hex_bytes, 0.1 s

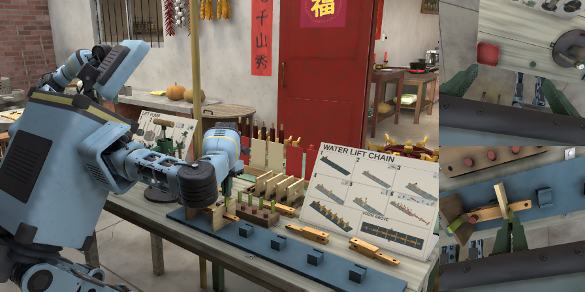R 15 520 1190, 0 100 0, 76 0 -65, 5. L -506 281 1694, 0 100 0, 76 0 -65, 110. Base. Camera 648, -1 29 96, 100 2 0

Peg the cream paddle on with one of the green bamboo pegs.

8067DC8278017FF7F2FFF800800800800800800000800800800
